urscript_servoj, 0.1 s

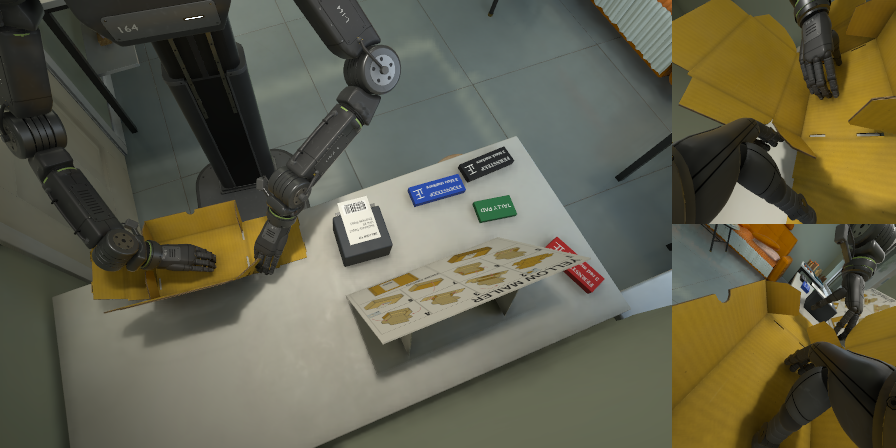R joints 16 26 -38 76 71 -59 -77, 416 -117 773, 1 4 -100, 5 100 4, 81, tips 13 -11 102, 17 89 104, 4 87 105, -11 90 102, -23 88 86. L joints 32 37 -71 93 33 -39 16, 448 81 818, 0 1 -100, -71 71 0, 81, tips 13 11 103, 18 -87 105, 3 -90 105, -11 -90 102, -24 -87 86. Torso joints 852. Base. Camera 792 156 1740, -37 9 -92, 23 97 0
servoj([0.2755, 0.4554, -0.6665, 1.3188, 1.2329, -1.0367, -1.3404]) # right
rq_move(0) # right
set_thumb([0.013, -0.011, 0.102]) # right
set_index([0.017, 0.089, 0.104]) # right
set_middle([0.004, 0.087, 0.105]) # right
set_ring([-0.011, 0.090, 0.102]) # right
set_little([-0.023, 0.088, 0.086]) # right
servoj([0.5545, 0.6397, -1.2396, 1.6285, 0.5812, -0.6748, 0.2847]) # left
rq_move(0) # left
set_thumb([0.013, 0.011, 0.103]) # left
set_index([0.018, -0.087, 0.105]) # left
set_middle([0.003, -0.090, 0.105]) # left
set_ring([-0.011, -0.090, 0.102]) # left
set_little([-0.024, -0.087, 0.086]) # left
set_torso([0.852])
set_base([0.000, 0.000, 0.0000])

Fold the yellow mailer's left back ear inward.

servoj([0.2863, 0.4349, -0.6763, 1.2594, 1.2376, -1.0335, -1.3820]) # right
rq_move(27) # right
set_thumb([0.006, -0.005, 0.103]) # right
set_index([0.017, 0.090, 0.104]) # right
set_middle([0.005, 0.088, 0.106]) # right
set_ring([-0.011, 0.091, 0.102]) # right
servoj([0.5013, 0.5631, -1.2056, 1.6566, 0.4476, -0.7585, 0.3955]) # left
set_thumb([0.013, 0.010, 0.103]) # left
set_index([0.019, -0.091, 0.103]) # left
set_little([-0.024, -0.088, 0.086]) # left
set_torso([0.850])
